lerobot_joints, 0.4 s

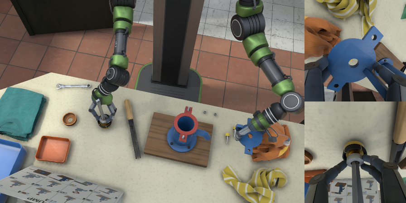R joints -6 -2 78 -47 -60 -59, 536 -240 56, 46 5 -89, -8 100 2, 32, tips 0 -27 144, 12 23 146, -12 20 146. L joints 31 15 76 52 -91 89, 550 370 161, 12 -17 -98, 48 -85 20, 66, tips 0 43 143, 12 -41 145, -12 -39 145. Torso joints 831. Camera 1038 64 1277, -45 -8 -89, -18 98 1
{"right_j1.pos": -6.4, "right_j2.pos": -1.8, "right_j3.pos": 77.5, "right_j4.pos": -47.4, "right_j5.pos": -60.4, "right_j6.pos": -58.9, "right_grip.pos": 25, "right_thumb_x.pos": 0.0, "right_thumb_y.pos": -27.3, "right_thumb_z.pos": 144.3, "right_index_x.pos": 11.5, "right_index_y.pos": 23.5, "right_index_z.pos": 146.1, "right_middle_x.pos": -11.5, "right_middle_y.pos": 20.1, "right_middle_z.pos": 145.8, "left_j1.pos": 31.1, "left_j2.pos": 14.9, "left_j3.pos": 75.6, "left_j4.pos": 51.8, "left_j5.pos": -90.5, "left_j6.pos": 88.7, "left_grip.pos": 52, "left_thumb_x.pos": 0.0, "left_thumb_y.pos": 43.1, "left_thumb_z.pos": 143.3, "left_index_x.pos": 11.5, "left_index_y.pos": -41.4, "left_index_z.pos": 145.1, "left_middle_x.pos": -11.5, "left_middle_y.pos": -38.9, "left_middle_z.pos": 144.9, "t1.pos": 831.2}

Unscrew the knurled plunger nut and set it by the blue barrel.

{"right_j1.pos": 5.5, "right_j2.pos": -5.1, "right_j3.pos": 80.7, "right_j4.pos": -24.7, "right_j5.pos": -31.7, "right_j6.pos": -107.1, "right_grip.pos": 13, "right_thumb_x.pos": 0.0, "right_thumb_y.pos": -13.2, "right_thumb_z.pos": 140.6, "right_index_x.pos": 11.5, "right_index_y.pos": 11.4, "right_index_z.pos": 142.8, "right_middle_x.pos": -11.5, "right_middle_y.pos": 9.4, "right_middle_z.pos": 142.8, "left_j1.pos": 31.1, "left_j2.pos": 14.8, "left_j3.pos": 76.2, "left_j4.pos": 51.8, "left_j5.pos": -90.7, "left_j6.pos": 89.0, "left_grip.pos": 41, "left_thumb_x.pos": 0.0, "left_thumb_y.pos": 14.0, "left_thumb_z.pos": 136.3, "left_index_x.pos": 11.5, "left_index_y.pos": -20.6, "left_index_z.pos": 142.7, "left_middle_x.pos": -11.5, "left_middle_y.pos": -23.4, "left_middle_z.pos": 143.3, "t1.pos": 831.3}
